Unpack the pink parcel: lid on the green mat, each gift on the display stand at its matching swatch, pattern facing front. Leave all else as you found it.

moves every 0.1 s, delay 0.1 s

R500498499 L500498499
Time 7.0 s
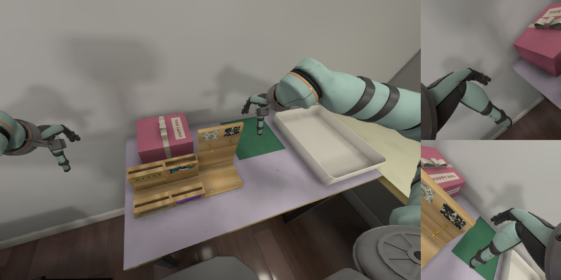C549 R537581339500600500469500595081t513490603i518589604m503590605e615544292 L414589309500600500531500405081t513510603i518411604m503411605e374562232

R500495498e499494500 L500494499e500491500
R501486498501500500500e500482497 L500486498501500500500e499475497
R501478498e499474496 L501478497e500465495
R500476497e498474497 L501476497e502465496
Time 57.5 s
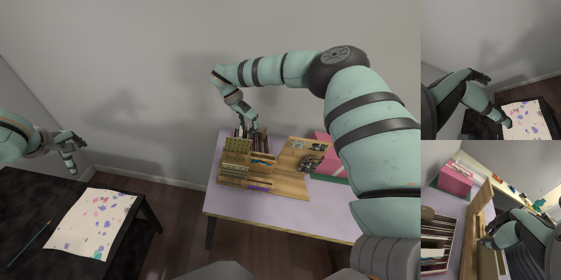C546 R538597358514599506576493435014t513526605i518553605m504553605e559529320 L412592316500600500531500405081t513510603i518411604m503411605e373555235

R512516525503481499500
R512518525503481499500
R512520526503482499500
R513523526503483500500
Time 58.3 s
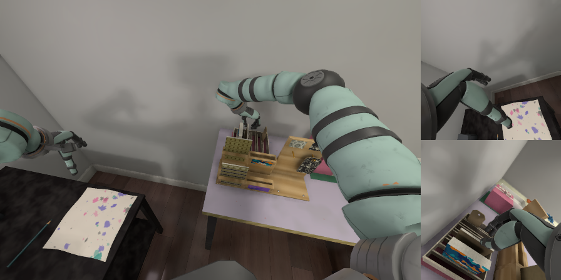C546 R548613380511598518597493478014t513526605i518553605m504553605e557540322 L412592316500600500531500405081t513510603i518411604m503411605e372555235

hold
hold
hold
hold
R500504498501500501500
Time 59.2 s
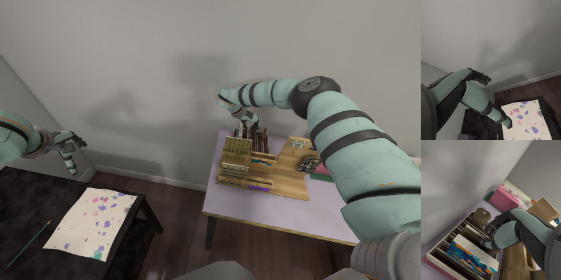C546 R548618381510598520598494481014t513526605i518553605m504553605e558544322 L412592316500600500531500405081t513510603i518411604m503411605e372555235

R501509499
R501505498
hold
hold
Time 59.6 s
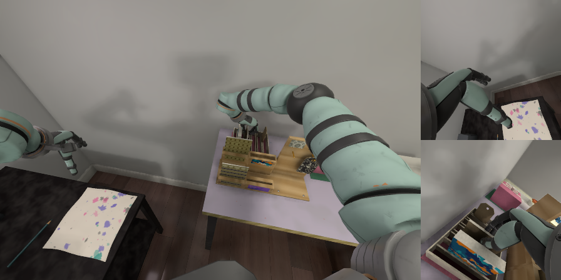C546 R548622381510598520598494481014t513526605i518553605m504553605e557547322 L412592316500600500531500405081t513510603i518411604m503411605e372555235

hold
Rt499499499
R500498499
Rt500505500i500495500m500496500
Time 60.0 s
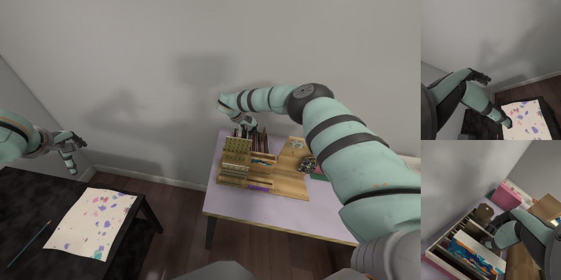C546 R548623381510598520598494481014t513527605i518553605m504553605e557547322 L412592316500600500531500405081t513510603i518411604m503411605e372555235

Rt500504500
Ri500495500m500496500
Rt500504500i500494500m500495500
Rt500504500i500495500
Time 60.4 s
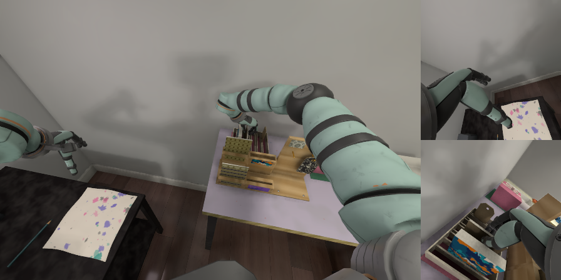C546 R548622381510598520598494481006t513530604i518549605m504549605e557547322 L412592316500600500531500405081t513510603i518411604m503411605e372555235

Ri500494500m500495500
Rt500501500i500498499m500499500
Rt500505498i499496498m500499499
Rt501510496i499493496m500498498
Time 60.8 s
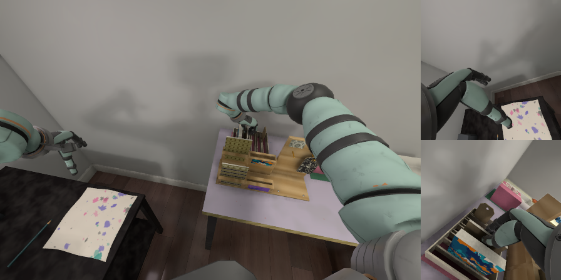C546 R548622381510598520598494481002t513531605i518545606m503546606e557547322 L412592316500600500531500405081t513510603i518411604m503411605e372555235

Rt501515494i499493496m500497498
R501495499t502514495
R501487499i499492497m500496499
R501477498i499491497
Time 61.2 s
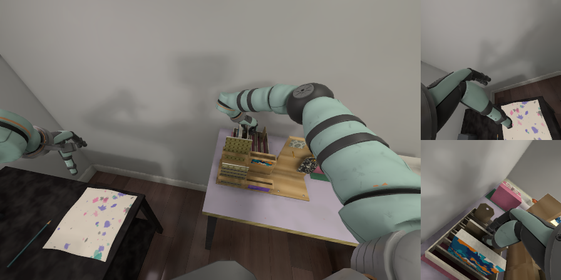C546 R548622381510598520598494481000t513532604i518545605m503546605e557547322 L412592316500600500531500405081t513510603i518411604m503411605e372555235

R501470498t501512496e504485499
R500463496500502500500e504481498
R500456494501505500500
R501452489501509500500
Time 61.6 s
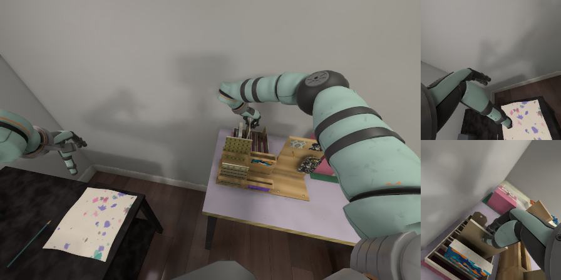C546 R548610381510598520598494480000t513532604i517545606m503545605e560539321 L412592315500600500531500405081t513510603i518411604m503411605e372555235

R501451482500513499500
R502454477500516499500
R503461473501518499500
R504468472501519499500
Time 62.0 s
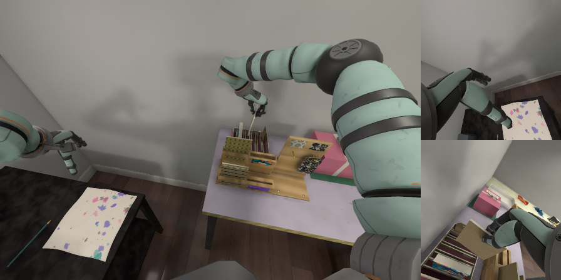C546 R548589374514597519593494463000t513532604i517545606m503545605e562525318 L412592315500600500531500405081t513510603i518411604m503411605e372555235

R504473471501519499500
R504478471500519499500
R505482470500518499500
R505487469500518498500
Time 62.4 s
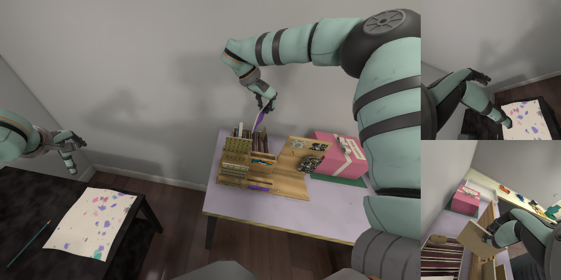C546 R550577362520597516578494438000t513532604i517545606m503545605e565515314 L412592316500600500531500405081t513510603i518411604m503411605e372555235

R506491468500519498500
R506494468500519499500
R505498468500519499500
R505502468500519498500
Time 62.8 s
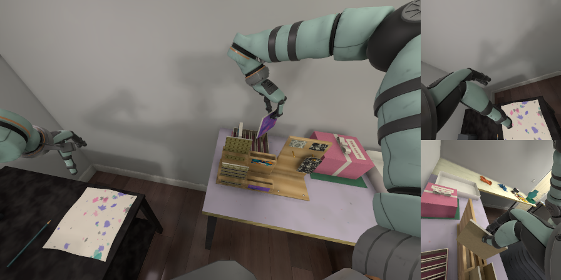C546 R552573348525596511559494419000t513532604i517545606m503545605e573512311 L412592316500600500531500405081t513510603i518411604m503411605e373555235

R504506469500519498500
R503511471500519499500
R501516473500518499500
R499522476499518499500
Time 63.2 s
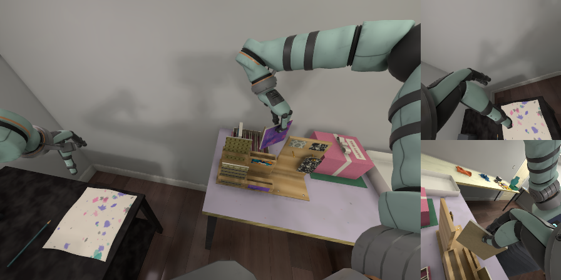C546 R554576335530595505534494406000t513532604i517545606m503545605e583516309 L412592316500600500531500405081t513510603i518411604m503411605e372555235

R497528481499519499500
R495534487500519499500
R494538491500519499500e505530506
R495541494500518499500
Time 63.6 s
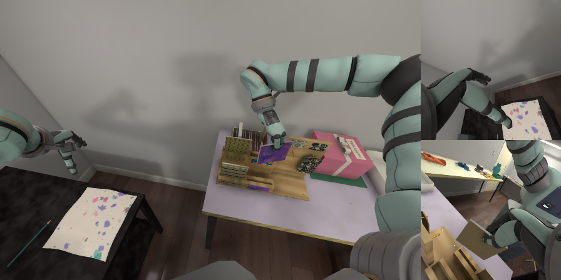C546 R552588327532595496507493400000t513532604i517545606m503545605e590529311 L412592316500600500531500405081t513510603i518411604m503411605e372555235

R497541497500516499500m501495497
R499535498500513499500
R500525498500508500500
R500514499
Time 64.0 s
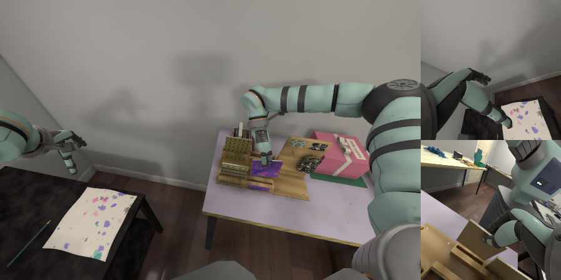C546 R551606325532594487483493402000t513532604i517545606m504545605e591541313 L412592316500600500531500405081t513510603i518411604m503411605e372555235

hold
R500499499500501500500
hold
hold
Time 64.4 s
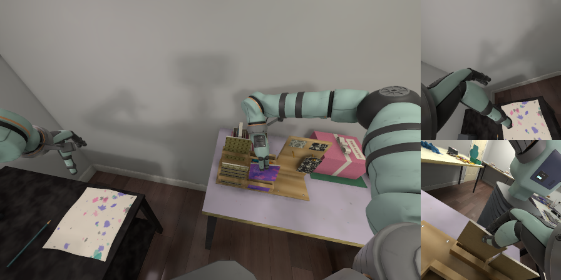C546 R551610325532594486480493402000t513532604i517545606m504545605e591543313 L412591316500600500531500405081t513510603i518411604m503411605e372555235

hold
R500502498500501501500
R501505498499502501500
R501507499
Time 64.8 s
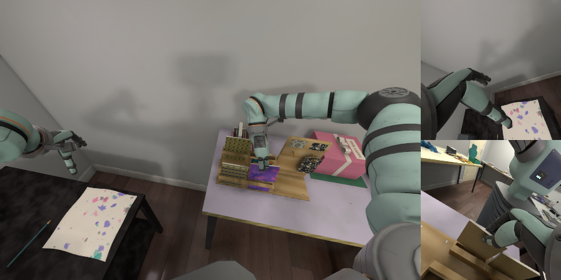C546 R551611325531594485478492403000t513532604i517545606m504545605e591544313 L412592316500600500531500405081t513510603i518411604m503411605e372555235

R500507499
R500504499
hold
hold
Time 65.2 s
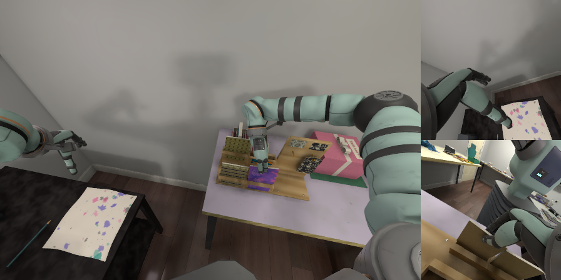C546 R551614325530594484478491403000t513532604i517545606m504545605e591546313 L412592316500600500531500405081t513510603i518411604m503411605e372555235

hold
R499500499501500502500
R499501499501500504500
R502502498501500505500
R505503498501500506500
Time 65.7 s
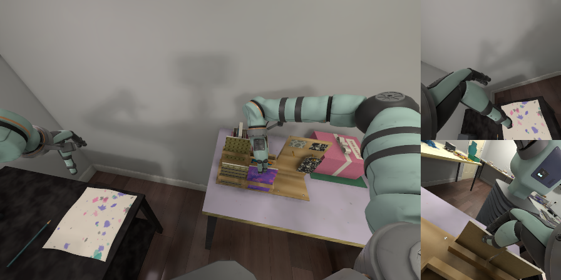C546 R550615325527595485478491403000t513532604i517545606m504545605e592546313 L412592316500600500531500405081t513510603i518411604m503411605e372555235

R507506498501500506500
R507508498501500506500
R504505498
hold
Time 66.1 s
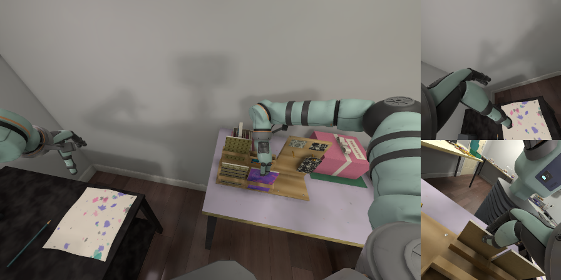C546 R553618325519597487479491403000t513532604i517545606m504545605e595547311 L412591316500600500531500405081t513510603i518411604m503411605e372555235

hold
Rt501506498i500496498m500498499
Rt499500500i500499500m500499500
R500498499t500499500i500501500m500501500
R500496499t500498500i500502500m500502500
R500491499t500498500i500502500m500503500
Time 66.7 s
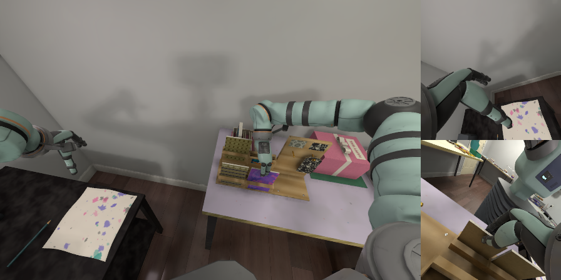C546 R553618325518597487479491403003t512530605i518546606m504546605e596547310 L412592316500600500531500405081t513510603i518411604m503411605e372555235

R500486499t500498500i500503500m500503500
R500486499500496501500t500496500i500507500m500505500
R501489500500492500500
R502492504501487500500i500504499
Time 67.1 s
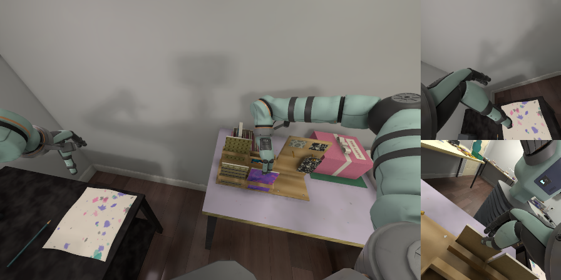C546 R553613325518598487483491402010t512527605i518550606m504550605e596545310 L412591316500600500531500405081t513510603i518411604m503411605e372555235

R503495508501483500500
R503496512501481500500m500501500
R504496514501481500500
R506497516501481500500
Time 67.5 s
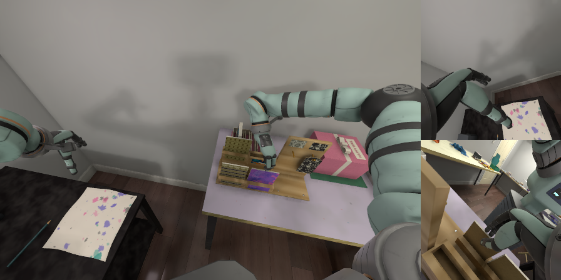C546 R554611330520598494509492401014t512526605i518553605m504552605e592542312 L412592316500600500531500405081t513510603i518411604m503411605e372555235

R507498519501481500500
R507499520501482500500
R507500521501481500500
R507500522501481500500
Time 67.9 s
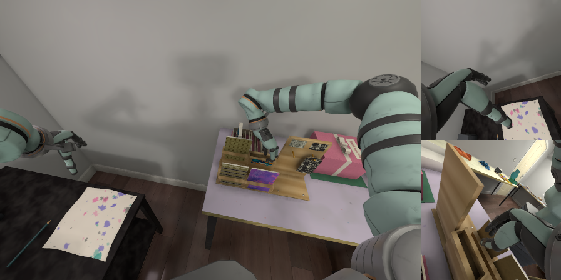C546 R557611339521598500536493407014t512526605i518553605m504553605e585539315 L412592316500600500531500405081t513510603i518411604m503411605e372555235

R507500522501481500500
R508501523501481500500
R508501524501481500500
R508501525501481500500
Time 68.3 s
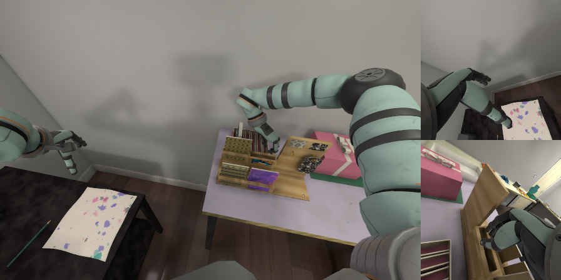C546 R560612349519598506561493421014t512526605i518553605m504553605e579537317 L412592316500600500531500405081t513510603i518411604m503411605e372555235

R509502525501481501500
R509502526501481501500
R509501527501481500500
R509501528501482500500
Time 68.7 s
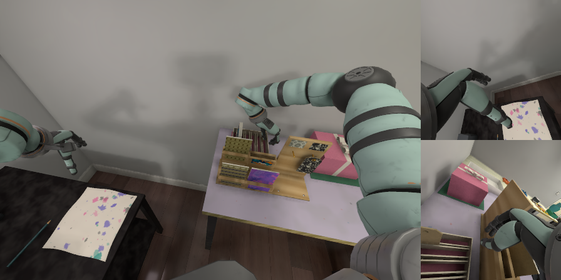C546 R564613362516598512581494442014t512526605i518553605m504553605e576536318 L412592316500600500531500405081t513510603i518411604m503411605e372555235

R509501528501482501500
R510500529501481501500
R510500528501481501500
R509500524501484501500
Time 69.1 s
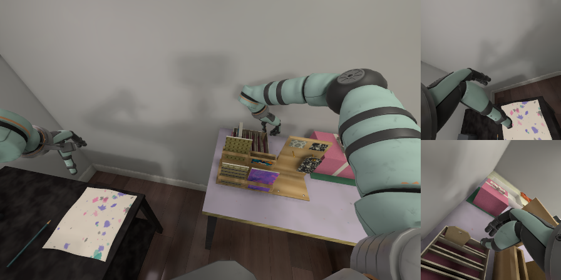C546 R568614375511598516594495467014t512526605i518553605m504553605e574538319 L412592315500600500531500405081t513510603i518411604m503411605e372555235

R507500518501489501500
R503499509501494500500
hold
hold
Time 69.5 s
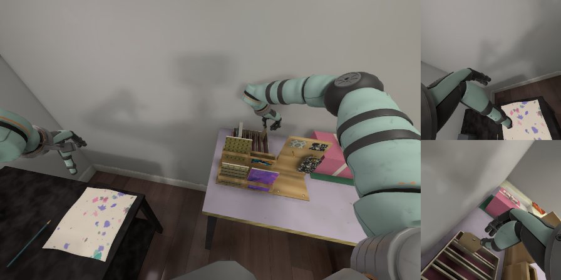C546 R570615382508598517598495481014t512526605i518553605m504553605e574539319 L412592315500600500531500405081t513510603i518411604m503411605e372555235

hold
R501499499
hold
hold
hold
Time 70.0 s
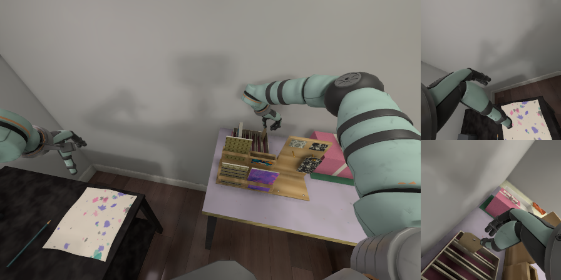C546 R570615382508598518598495481014t512526605i518553605m504553605e574539319 L412592315500600500531500405081t513510603i518411604m503411605e372555235

R500503499
R499508499
R499511499
R500512499
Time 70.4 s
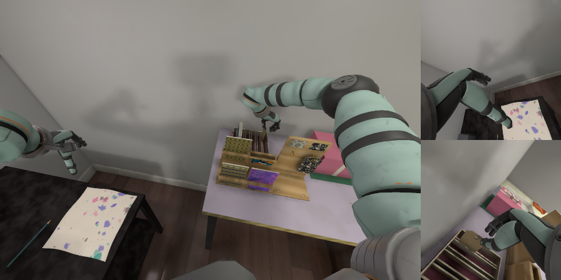C546 R570617382509598518598495481014t512526605i518553605m504553605e573541320 L412592316500600500531500405081t513510603i518411604m503411605e372555235

R501511499
R500508499
R500504498
hold
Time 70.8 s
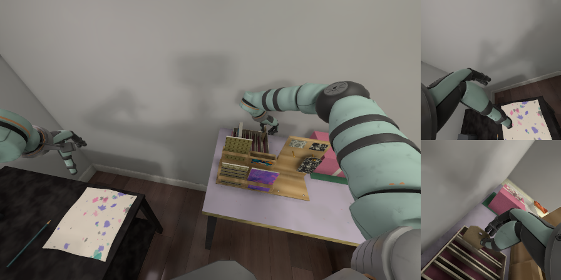C546 R570622382508598518598495481014t512526605i518553605m504553605e572545320 L412592315500600500531500405081t513510603i518411604m503411605e372555235

hold
R500498499
Rt500503500i500499500m500498500
Rt500505500i500496500m500496500
Rt500505500m500496500
Rt500505500i500496500m500496500
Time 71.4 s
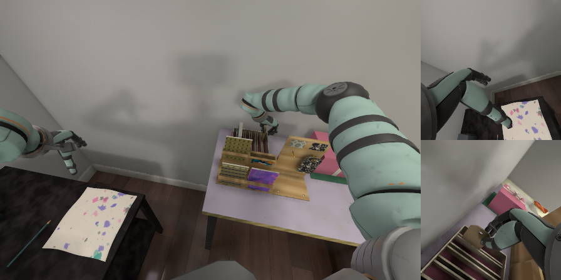C546 R570623382508598518598495481011t512528605i518552605m504551605e572545320 L412592315500600500531500405081t513510603i518411604m503411605e372555235

Rt500505500i500496500m500495500
Rt500505500i500496500
Rt500505500i500496500m500495500
Rt500501500i500495500m500496500
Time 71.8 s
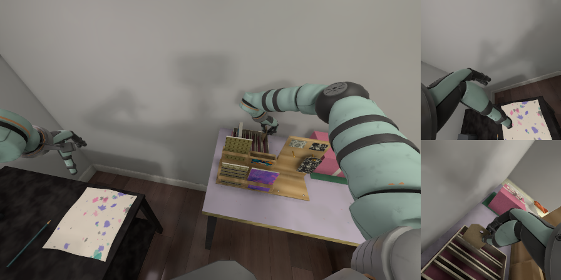C546 R570623382508598518598495481001t513533605i518547605m504546605e572545320 L412592315500600500531500405081t513510603i518411604m503411605e372555235

Rt500504498i500499499m500499499
Rt501508496i500497498m500499498
Rt501513495i499495497m500498498
hold
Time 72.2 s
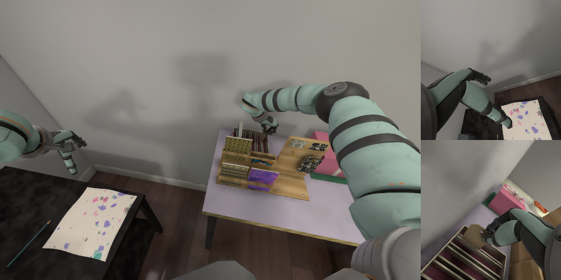C546 R570622382508598518598495481000t513534605i518546605m504545605e572545320 L412592316500600500531500405081t513510603i518411604m503411605e372555235

R500497499
R500490499t501510497
R501481498
R500473498500500501500m500496498
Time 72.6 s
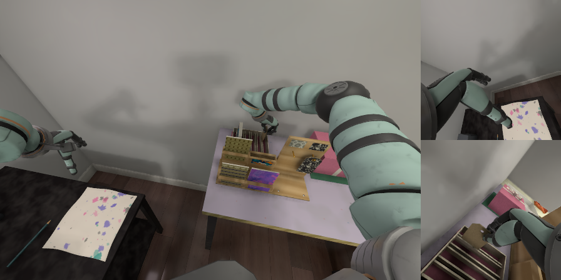C546 R570621382508598518598495481000t513535604i517546605m504546605e572544320 L412592315500600500531500405081t513510603i518411604m503411605e372555235

R499466498500502501500
R497459494500507501500
R494453489500512501500
R493453482499516502500
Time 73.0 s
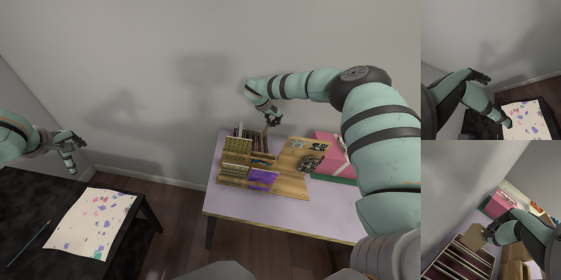C546 R569607381508598518597497476000t513535604i517546605m503545605e574535318 L412591315500600500531500405081t513510603i518411604m503411605e372555235

R493455475499518503500
R495457468499518503500
R497459463500518502500
R500463460500519502500
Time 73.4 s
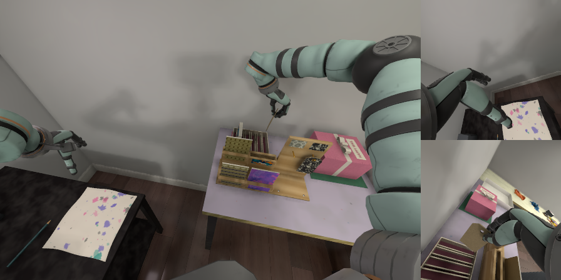C546 R566588371508598515588500453000t513535604i517546605m503545605e577522314 L412592315500600500531500405081t513510603i518411604m503411605e373555235

R501466457499519502500
R503469455499518502500
R504472453500518503500
R505477452500519503500
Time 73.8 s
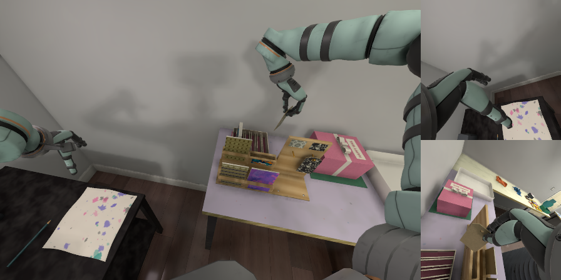C546 R566573353509599514572503431000t513535604i517546605m503545605e586512305 L412592316500600500531500405081t513510603i518411604m503411605e372555235

R507482452500519502500
R508490455500519502500
R508499459500519502500
R508510467500519502500
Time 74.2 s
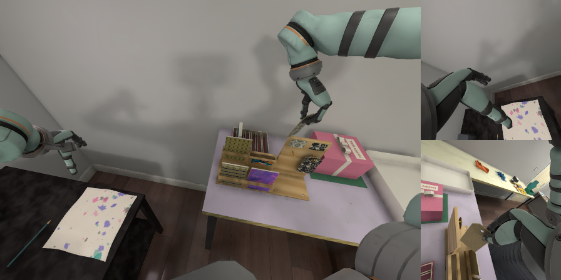C546 R569566333508599514550508414000t513535604i517546605m503545605e600510294 L412592316500600500531500405081t513510603i518411604m503411605e372555235

R508520475501519502500
R507532486501519502500
R505541495501518502500
R503546503501517502500
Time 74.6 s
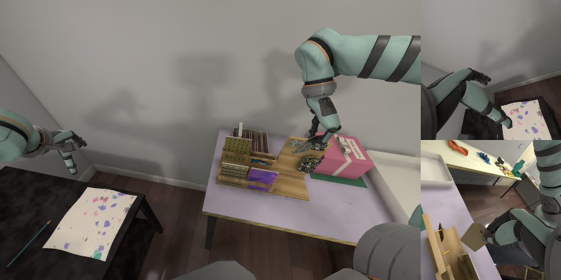C546 R572575322509599513524511403000t513535604i517546605m503545605e610519289 L412592316500600500531500405081t513510603i518411604m503411605e372555235

R502548509502516501500
R501546513502514501500
R501540514502511501500
R500529510502508501500
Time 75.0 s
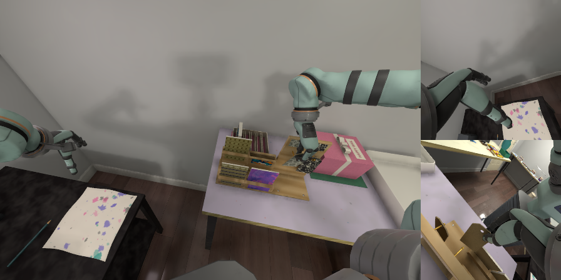C546 R573596326511599512500512401000t513535604i517546605m503545605e610526293 L412592316500600500531500405081t513510603i518411604m503411605e372555235

R500518506502505501500
R500508503
Rt500509496i500493497
hold
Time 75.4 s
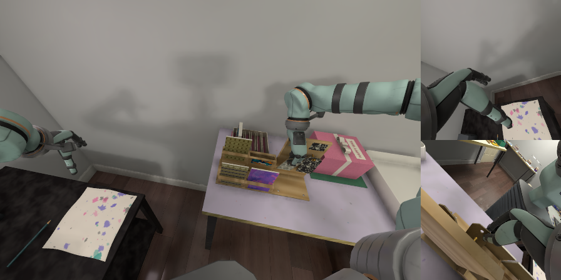C546 R573606330511599513491514401000t513535604i517546605m503545605e608529296 L412591316500600500531500405081t513510603i518411604m503411605e372555235

hold
hold
hold
hold
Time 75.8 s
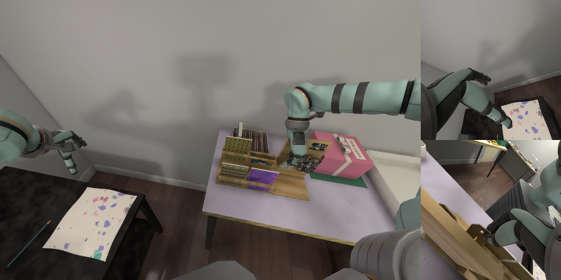C546 R573606330511599513491514401000t512535604i517545605m503545605e608529296 L412592316500600500531500405081t513510603i518411604m503411605e372555235

R501499502503499500500
R502499506505498500500
R502499506507498500500
R502499506508499500500
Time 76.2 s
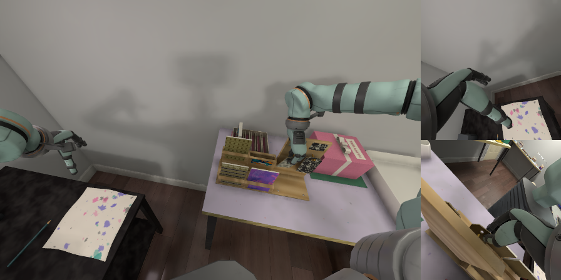C546 R574606332510598518493519402000t512535604i517545605m503545605e609529296 L412592316500600500531500405081t513510603i518411604m503411605e372555235

R501500505511499499500
R501500503513500499500
R501501502513500499500
R501502501511500499500
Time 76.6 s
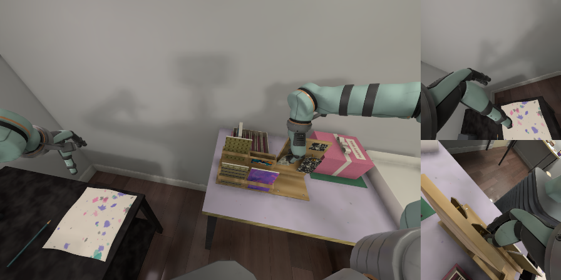C546 R574606335511593534494535407000t512535604i517545604m503545605e611529293 L412592316500600500531500405081t513510603i518411604m503411605e372555235

R500501500506500500500
R500500499i500495498
hold
hold
